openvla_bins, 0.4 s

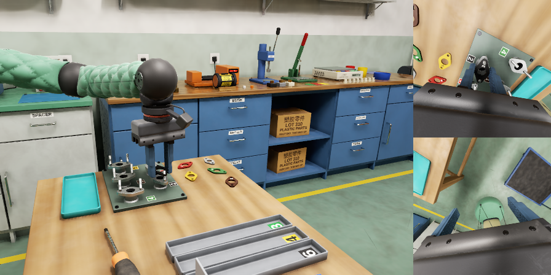R -491 -32 444, -1 95 30, -37 28 -88, 110. L -108 74 752, -1 95 30, -82 17 -54, 31. Camera 353, 1 -95 -31

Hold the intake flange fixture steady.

129 128 128 128 128 128 255 128 133 129 128 128 128 48
